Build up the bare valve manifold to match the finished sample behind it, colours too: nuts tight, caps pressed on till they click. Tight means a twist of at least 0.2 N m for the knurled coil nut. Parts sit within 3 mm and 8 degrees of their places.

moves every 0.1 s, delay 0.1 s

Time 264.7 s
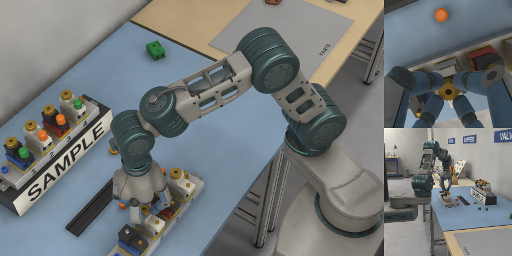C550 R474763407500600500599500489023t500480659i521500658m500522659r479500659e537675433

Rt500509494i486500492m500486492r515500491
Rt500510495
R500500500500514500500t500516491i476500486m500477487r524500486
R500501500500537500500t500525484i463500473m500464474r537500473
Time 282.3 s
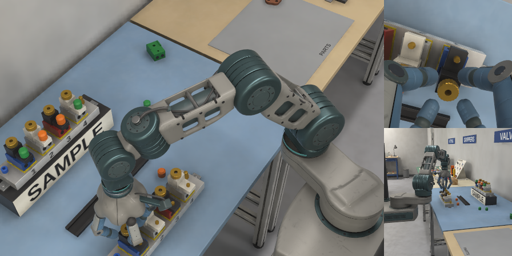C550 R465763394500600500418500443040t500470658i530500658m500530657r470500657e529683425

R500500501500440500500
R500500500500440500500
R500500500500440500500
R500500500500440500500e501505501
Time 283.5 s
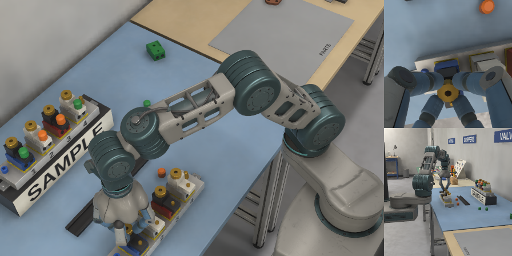C550 R465763394500600500600500501024t500479658i521500658m500522658r478500658e529683426

R500499500t500506497i491500495m500492496r508500496
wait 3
R500497500
hold
hold
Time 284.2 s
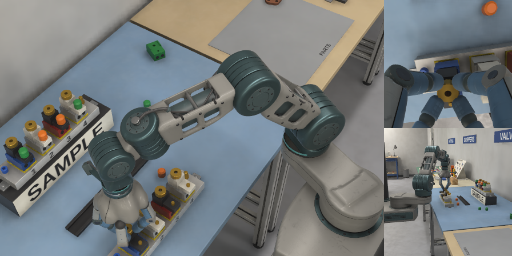C550 R465763394501600500600499503022t500479656i520500656m500521656r479500656e529683426

R501498500500525501500t500506497i490500495m500491496r509500496
R501499500500550501500t500505498i492500496m500493497r506500497e501502500
R500499500500560500500i491500496r507500497
R500498500500560500500t500506497i490500495m500491496r509500496
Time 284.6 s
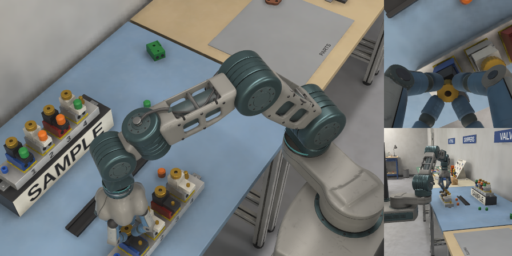C550 R466763394500600500585500448022t500479656i520500656m500521656r479500656e529683426

R500499499500561500500t500507496i488499494m500490495r511499495
R500498500500561500500t500508497m500489495
R500498500500560500500i487499494r511499495
R500498500500560500500i487499494r511499495
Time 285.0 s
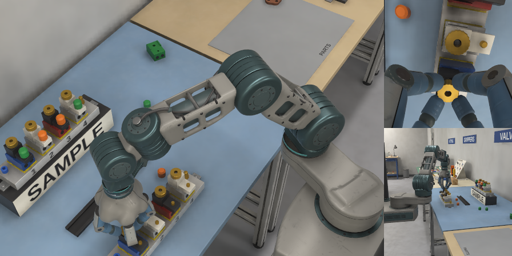C550 R465763394500600500523500403022t500480656i520500656m500520656r480500656e529683425

R500498500500560500500i487499494r510499495e498502499
R500498500500561500500
R500498500500561500500
R500498500499560500500
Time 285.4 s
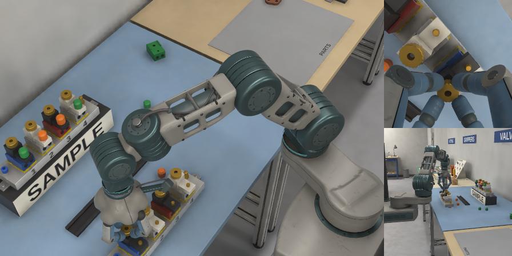C550 R466763394500600501438500422021t500480657i520500656m500520656r480500656e529683425

R500498500499560500500
R500498500500560500500
R500498500500561500500e499503500
R500498500500561500500
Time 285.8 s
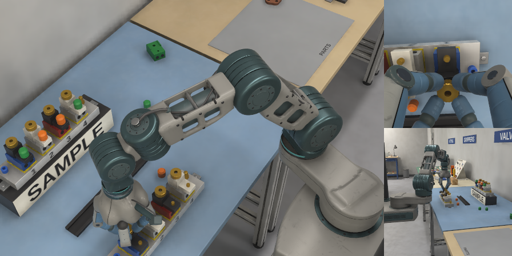C550 R465764394500600501400500499021t500480657i520500656m500520656r479500656e529682425

R501498500500560500500
R500498500500560500500t500508496i488499494m501489495r511499495
R500498500500560501500
R501498500500561501500i488499494r511499495
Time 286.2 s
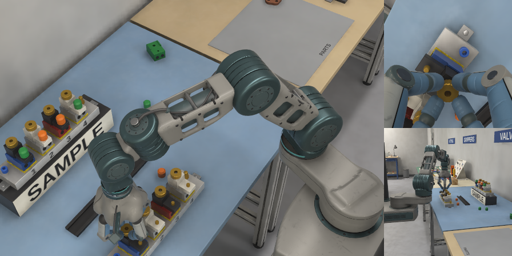C550 R465764394501600500437500578021t500480657i520500656m500520656r479500656e528682425

R501498500500561500500i488499494m501489495r511499495
R500498500500560500500t500506497i491499495m501492496r508499496e501500501
R500498500500560500500t500502499i497500499m500497499r503500499
R501498500500552501500t500499500i501500500m500501500r499500500
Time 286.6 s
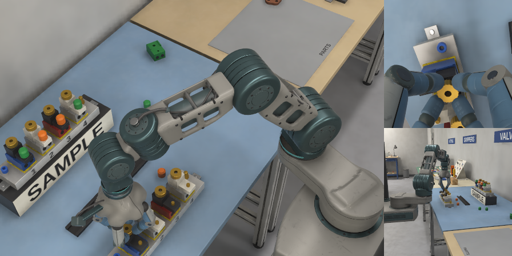C550 R465764394500600500521500598022t500480656i520500656m500521656r479500656e528681425

R501497500500511500500t500497500i503500500m500503500r497500500
R501497500500466500500t500495500i505500500m500505500r495500500
R500498500500444500500t500492500i507500500m500507500r493500500
R500500500500439500500t500494501r494500501e501503501
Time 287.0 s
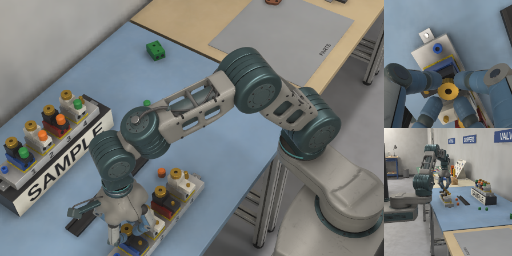C550 R466763394500600500518500598030t500476657i524500657m500524657r476500656e529681425

R500500500500439500500m500504501
R501500501500440500500
R500500500500440500500
R500500500500440500500r499500500
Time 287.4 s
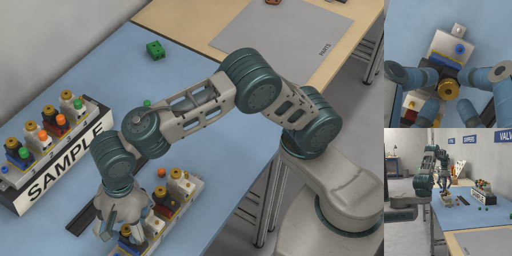C550 R466763394500600500434500575040t500471657i529500657m500529657r471500657e529681425

R500500500500440500500e499503500
R500500500500440500500
R500500500501439500500
R500500500501439500500
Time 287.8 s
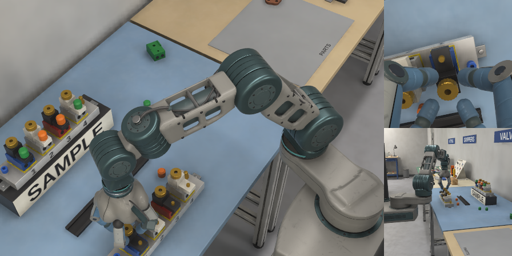C550 R466763394500600500400500496040t500471658i529500657m500530658r470500657e529682425

R500500500500440499500
R500500500500440499500e500504501
R500500500500440500500
R501500500500440500500
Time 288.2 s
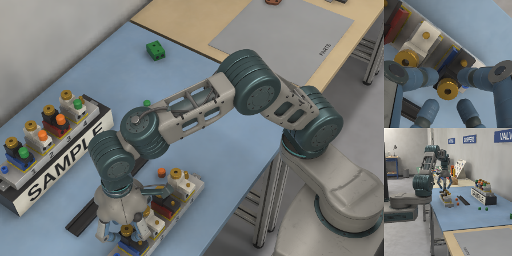C550 R466763394500600500441500419040t500471658i529500657m500530658r470500657e529682425

R500500500500440500500
R500500500500440500500
R500500500500440500500
R500500500500439501500e502504501
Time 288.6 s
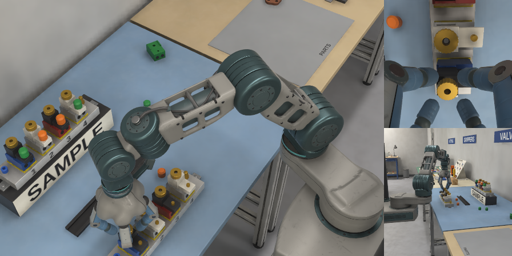C550 R466763394500600500527500404040t500471658i529500657m500530658r470500657e529682425

R500500500500439501500
R501499501500440500500t500506500i495500500m500494500r505500500
R500500500500440500500t500512500i489500500m500488500r511500500
R500500500500444500500t500512500i489500500m500487500r511500500
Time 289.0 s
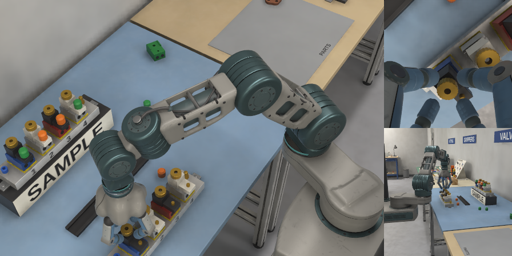C550 R466763394500600500592500461034t500474658i527500657m500527658r472500657e529683426

R500499500500465500500t500502499i498500499m500497498r502500499
R500500500500487500500t500504497i496500497m500494496r505500497
Rt500508495i490500494m500489493r510500494
Rt500509495i487500494m500486493r513500494
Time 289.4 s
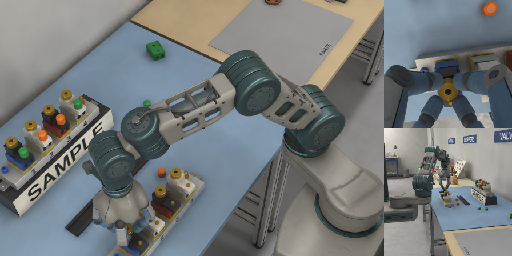C550 R465763394500600500600500503022t500480657i521500656m500521657r479500656e529683426

R500499500t500508496i489500495r511500495
hold
Rt500503499i496500499m500494498r504500499
R500500500t500502499i498500499m500496498r502500499
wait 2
R500502500500525500500
R500502500500550500500
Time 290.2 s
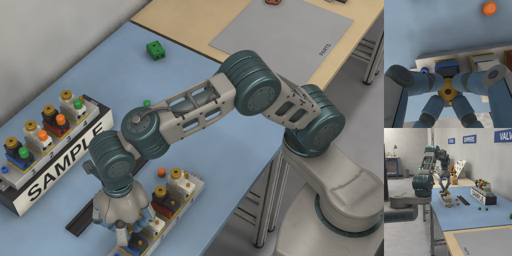C550 R465763394500600500600500503021t500480656i520500656m500520656r480500656e529683426

R500502500500560500500e500501500
R500502500500561500500
R500502500500561500500
R500502500500561500500
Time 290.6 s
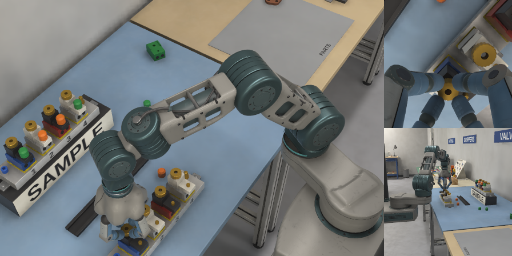C550 R465763394500600500571500430021t500480656i520500656m500520656r480500656e529683426

R500502500500561499500e498503500
R500502500500561499500
R500502500500560500500
R500501500500560500500
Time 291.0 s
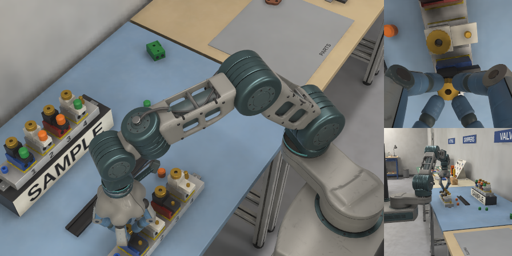C550 R465763394500600500490500401021t500480656i520500656m500520656r480500656e529683425

R500501500500561500500
R500502500500561500500
R500501500500560500500e499503500
R500501500500560500500i497499499m500496499r504499498
